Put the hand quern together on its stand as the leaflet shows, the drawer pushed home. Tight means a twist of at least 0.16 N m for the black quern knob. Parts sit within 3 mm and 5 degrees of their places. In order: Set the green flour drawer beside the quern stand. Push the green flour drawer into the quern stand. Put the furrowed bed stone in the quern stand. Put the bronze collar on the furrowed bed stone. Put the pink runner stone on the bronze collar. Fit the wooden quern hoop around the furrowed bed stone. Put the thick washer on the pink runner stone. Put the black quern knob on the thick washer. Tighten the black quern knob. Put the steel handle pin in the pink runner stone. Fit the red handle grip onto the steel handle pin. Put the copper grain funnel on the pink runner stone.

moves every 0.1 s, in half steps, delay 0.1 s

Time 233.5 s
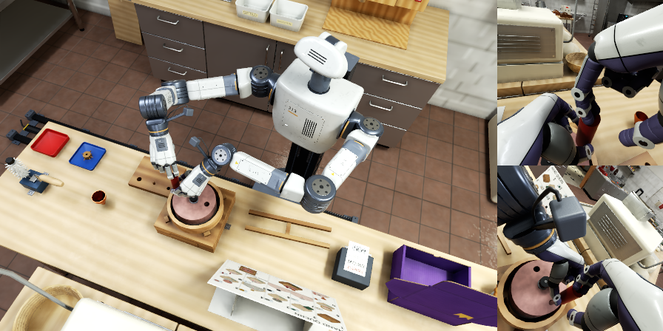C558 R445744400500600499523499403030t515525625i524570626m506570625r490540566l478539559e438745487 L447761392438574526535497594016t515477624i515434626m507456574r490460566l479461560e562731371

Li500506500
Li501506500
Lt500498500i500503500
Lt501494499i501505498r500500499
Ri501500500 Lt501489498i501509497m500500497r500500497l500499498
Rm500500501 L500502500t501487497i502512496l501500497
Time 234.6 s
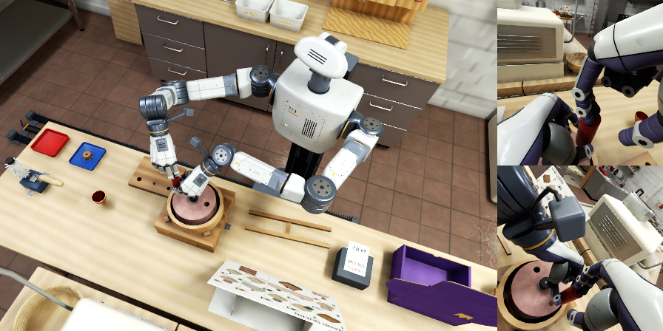C558 R446744399500600499524499403030t515525625i524569625m506570625r490540566l478539559e438745486 L448761392438574525535497594012t515475624i516439626m507456569r490459561l479460555e563731370

Lm500500497r500499497l500500498
Ri500501500
Lm500500497r500499498l500499498
R499510499 L500502500
R499514499 L499504499
R500516500 L499504499m500499499r500499499l500499499
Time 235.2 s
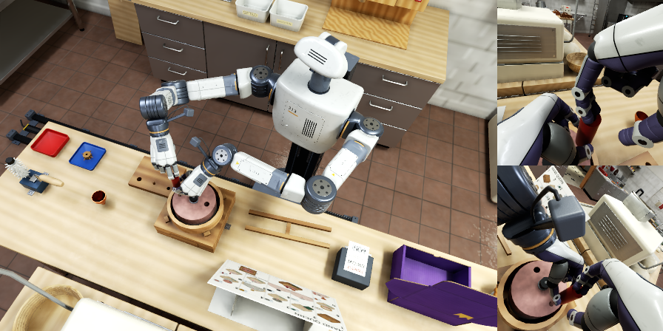C558 R446744399500600499524499403029t515525625i524569625m506569625r490540566l478539559e438746487 L448761392438574526535497594012t515475624i516439626m507456564r490459557l478459552e563731370

R500520500i500502500 L499506499
R499524499 L500508497
R497526497
Ri500503501
Ri500504502m501503502 L499504499
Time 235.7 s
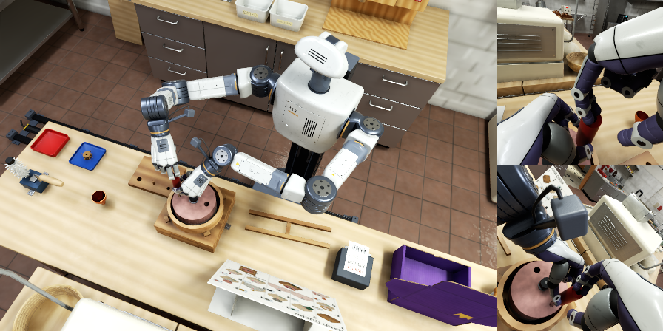C558 R446745399500600498524498403028t515525625i524568624m506568624r490540566l478539559e438747487 L448762392437574525535498594013t515475624i516439626m507455563r490458556l478458551e563732370

Rm501504502
hold
R496522499i500504501m500503502
R494526497m500503502 L499504499
R494528497 L499508499
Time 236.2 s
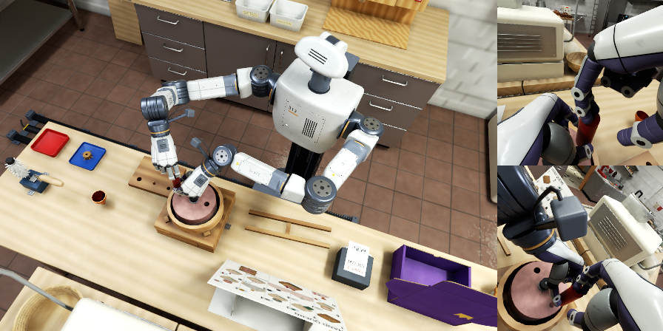C558 R446745399501600497524497403030t515524625i524569625m506570625r490540566l478539559e438747487 L448762392438574525535498594013t515475624i516439626m507455563r490458556l478458551e563732370

R494532497 L499508499
R494534497 L497508497
R494534497 L497508497
R494534497 L499508499
hold
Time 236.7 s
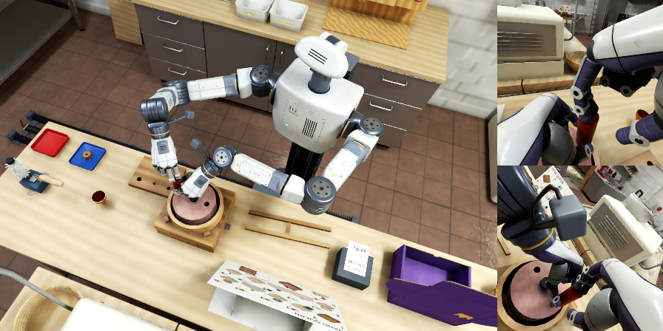C558 R446747399501600497524497403030t515525625i524570625m506570625r490540566l478539559e438748488 L448764392438574526535497594013t515475624i516439626m507455563r490458556l478458551e563733370

hold
Rm501501502
Ri499502501
hold
R496530501 L497504497
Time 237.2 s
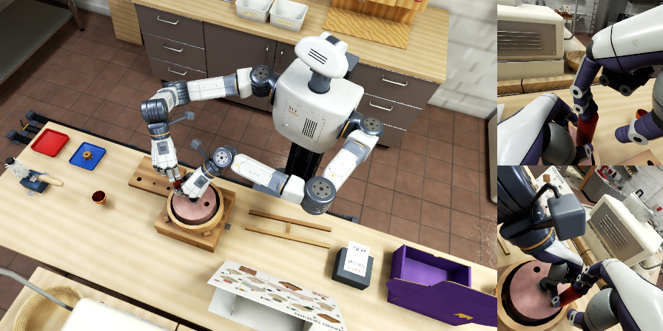C558 R446748398501600497524497403030t515525625i523571626m507569625r490540566l478539559e438748488 L448764393438574526535497594013t515475624i516439626m507455563r490458556l478458551e563734370

R496536501m500502502 L499508496
R494540503i501500500e500508511 L499512496
R494540503e500508511 L499514496
R496540501i501499500e500508511 L497514497
R497542500m499503502 L497514497
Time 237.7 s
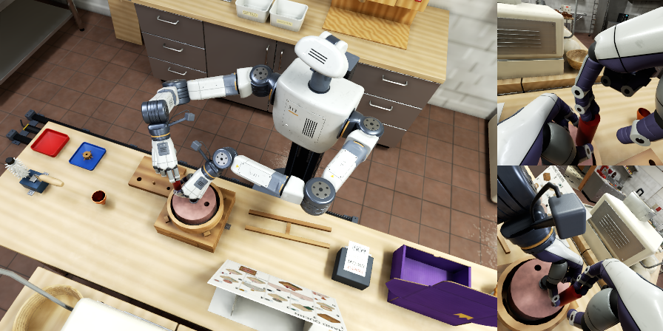C558 R446750399501600497524497403030t515525625i523571626m507568625r490540566l478539559e438749490 L448767392438574525535498594013t515475624i516439626m507455563r490458556l478458551e563735370

R496540499i500499500 L497512497
R496540499m499504502 L500512497
L499508499
Rm500505502
hold
